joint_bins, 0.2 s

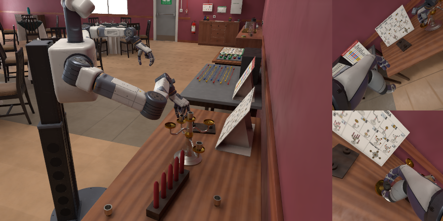R joints 66 20 -81 97 32 -102 102, 571 -58 177, 1 0 -100, 85 -53 0, 23, tips 14 27 124, 23 65 125, 6 64 125, -10 43 56, -22 41 51. L joints 39 104 -33 120 106 -54 -4, 429 401 373, 0 0 -100, -91 42 0, 55, tips 15 -12 125, 24 -82 125, 6 -82 126, -10 -40 66, -21 -39 59. Torso joints 720. Base. Camera 223 -1291 769, 19 90 -40, 98 -20 2

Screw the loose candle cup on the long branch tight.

130 141 125 141 129 155 98 63 126 118 130 128 133 129 128 133 129 128 127 128 128 128 128 128 128 128 128 128 128 128 147 128 128 128 128 128 128 128 128 128 128 128 128 128 128 128 128 128 128 128
